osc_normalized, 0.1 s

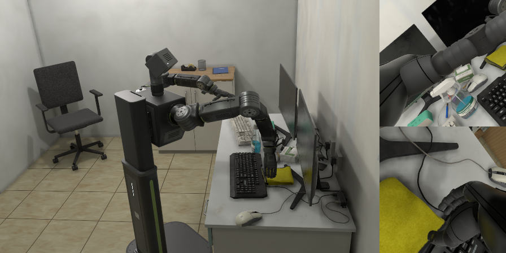R 421 -433 72, 22 28 -93, -58 -73 -36, 37, tips 12 15 104, 17 65 105, 4 64 105, -10 65 102, -23 66 91. L 501 -13 303, 8 -30 -95, -59 75 -29, 81, tips 102 -1 27, 20 -110 93, 3 -115 97, -15 -122 82, -32 -103 71. Camera -846 -1563 1087, 52 75 -40, 80 -59 -8

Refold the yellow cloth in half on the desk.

[0.003, -0.005, -0.038, 0.000, 0.000, 0.000, 0.07, 0.000, 0.000, 0.000, 0.000, 0.000, 0.000, 0.000, 0.000, 0.000, 0.000, 0.000, 0.000, 0.000, 0.000, 0.000, 0.000, 0.000, 0.000, 0.000, 0.000, 0.000, -1.00, 0.000, 0.000, 0.000, 0.000, 0.000, 0.000, 0.000, 0.000, 0.000, 0.000, 0.000, 0.000, 0.000, 0.000, 0.000]
